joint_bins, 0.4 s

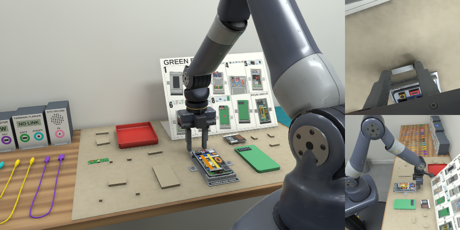R joints 15 43 93 0 44 12, 485 -115 21, 0 0 -100, -45 -89 0, 40. Torso joints 469. Base. Camera -87 488 427, 71 -62 -34, -67 -74 -3

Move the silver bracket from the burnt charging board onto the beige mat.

123 99 157 126 129 135 93 128 128 128 128
